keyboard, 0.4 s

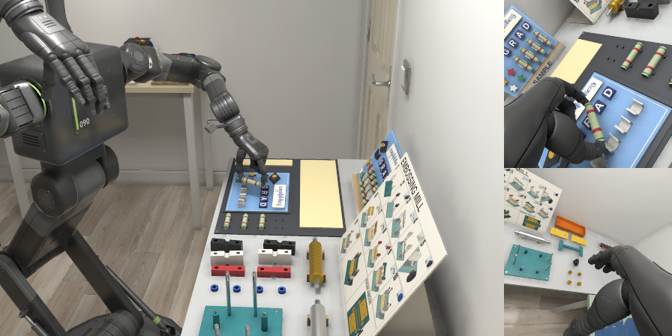R -294 291 867, 0 100 0, 89 1 -45, 96, tips 15 -12 123, 21 106 124, 4 106 125, -13 107 122, -28 104 102. L -18 761 1490, -4 100 -3, -85 -2 52, 38, tips 15 -13 124, 16 -87 126, 6 -45 63, -10 -43 56, -22 -42 50. Base. Camera 818, -1 44 90, 100 2 0

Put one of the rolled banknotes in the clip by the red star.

L> a16 f8 w33 i1 q17 l1 x15
